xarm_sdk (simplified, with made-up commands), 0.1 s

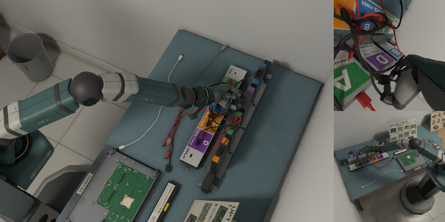R 610 -608 175, 9 -95 -29, 96 17 -24, 7, tips 16 31 107, 18 61 108, 6 44 68. Base. Camera -45 -765 1431, 35 28 -89, 50 -87 -7
arm.set_servo_cartesian([610.2, -607.8, 175.0, -140.0, 67.9, 137.7])
arm.set_gripper_position(61)
arm.move_thumb(16.4, 30.7, 106.9)
arm.move_index(17.9, 61.3, 107.7)
arm.move_middle(6.4, 44.0, 68.3)
base.move(0.0, 0.0, 0.0)

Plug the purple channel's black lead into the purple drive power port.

arm.set_servo_cartesian([610.3, -607.7, 172.7, -140.0, 67.8, 137.8])
arm.set_gripper_position(90)
arm.move_thumb(17.4, 27.8, 105.9)
arm.move_index(16.9, 66.3, 107.7)
arm.move_middle(6.4, 43.0, 72.3)
base.move(-0.1, 0.0, 0.0)
